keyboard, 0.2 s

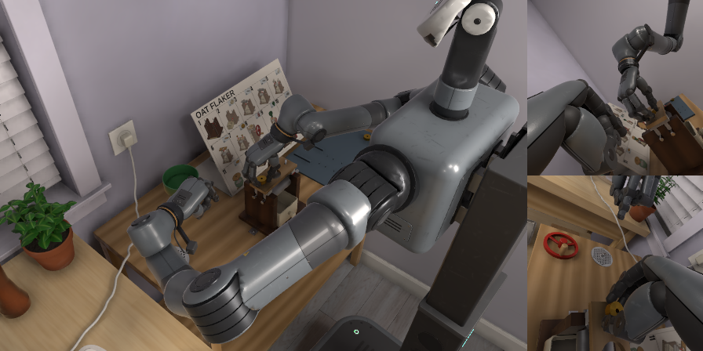R -4 896 912, 1 100 0, -95 1 -33, 17, tips 17 29 123, 25 61 124, 6 64 124, -14 43 56. L -128 844 792, 33 74 58, -36 67 -65, 0, tips 23 -44 80, 24 -48 124, 6 -44 75, -13 -40 67. Base. Camera 1090, 0 69 72, 100 0 0

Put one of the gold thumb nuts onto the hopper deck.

R> a2 e24 x15
